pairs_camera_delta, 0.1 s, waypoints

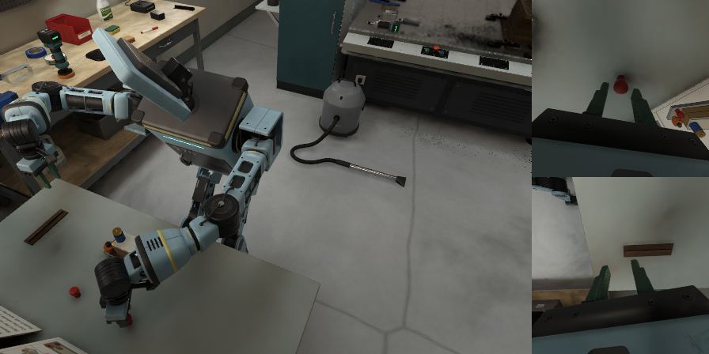R -733 11 1137, -1 70 71, -23 69 -69, 37. L -398 390 938, -15 72 68, 12 69 -71, 40. Base. Camera 994, 1 -71 -71

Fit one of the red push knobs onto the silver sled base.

R: position x=+0 y=+0 z=-1 rotation rx=+0.0 ry=-0.2 rz=-0.2 | L: position x=+0 y=+10 z=+10 rotation rx=+0.3 ry=+0.0 rz=+0.3 | base forward=+0 left=+0 turn_left=+0.0
